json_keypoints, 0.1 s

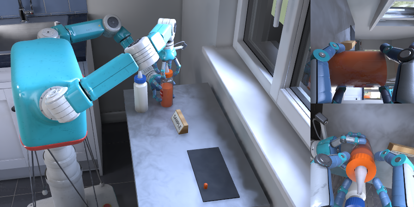R 524 -7 177, 1 1 -100, -61 -79 -1, 61, tips 0 -37 123, 37 0 123, 0 38 123, -38 0 123. L 523 -5 73, 12 -99 1, 71 9 70, 80, tips 0 49 123, 48 0 123, 0 -45 124, -46 0 123. Base. Camera 35 -1300 968, 26 78 -57, 94 -33 -2
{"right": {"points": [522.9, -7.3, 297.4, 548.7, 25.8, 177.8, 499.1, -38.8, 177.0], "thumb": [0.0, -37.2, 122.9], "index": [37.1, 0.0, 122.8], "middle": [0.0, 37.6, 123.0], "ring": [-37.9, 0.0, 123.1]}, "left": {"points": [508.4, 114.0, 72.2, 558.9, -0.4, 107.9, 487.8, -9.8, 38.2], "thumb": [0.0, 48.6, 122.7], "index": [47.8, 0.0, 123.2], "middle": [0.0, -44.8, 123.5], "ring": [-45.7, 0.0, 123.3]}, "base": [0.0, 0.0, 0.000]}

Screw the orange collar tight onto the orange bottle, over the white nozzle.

{"right": {"points": [524.5, -7.8, 296.5, 532.0, 33.1, 176.9, 517.1, -46.7, 176.2], "thumb": [0.0, -36.8, 122.8], "index": [37.2, 0.0, 122.7], "middle": [0.0, 37.7, 122.2], "ring": [-37.7, 0.0, 122.3]}, "left": {"points": [508.5, 114.0, 72.5, 553.7, -1.1, 103.0, 493.2, -9.1, 43.8], "thumb": [1.0, 38.4, 122.1], "index": [19.7, -10.0, 117.2], "middle": [7.0, -17.8, 117.6], "ring": [-26.7, -10.0, 120.3]}, "base": [-0.2, 0.0, 0.000]}
